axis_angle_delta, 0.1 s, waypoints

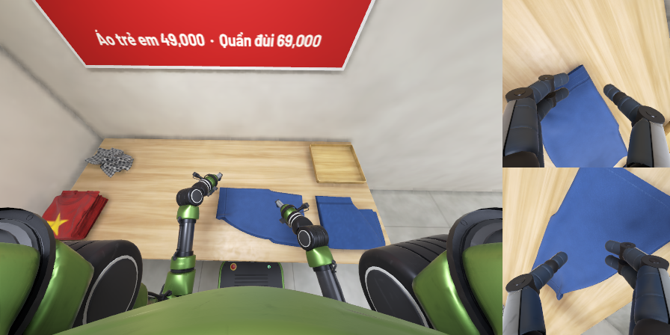R 342 -146 960, 39 6 -92, -75 -56 -35, 52, tips 0 -35 145, 12 34 146, -12 34 146. L 487 184 955, 42 0 -91, 72 -61 33, 48, tips 0 33 145, 12 -32 147, -12 -32 147. Base. Head 0 57. Camera 100 -1 1719, 54 0 -84, 0 -100 0

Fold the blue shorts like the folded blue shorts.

right position: 1.1 9.4 -1.5; rotation: -0.09 0.36 0.93 19.9; gripper: 5.2; thumb: 0.0 0.0 0.0; index: 0.0 0.0 0.0; middle: 0.0 0.0 0.0
left position: 1.9 -0.4 -2.0; rotation: 0.43 0.47 -0.77 21.7; gripper: 4.7; thumb: 0.0 0.0 0.0; index: 0.0 0.0 0.0; middle: 0.0 0.0 0.0
base: -0.1 0.0 0.0
head: -0.2 0.0
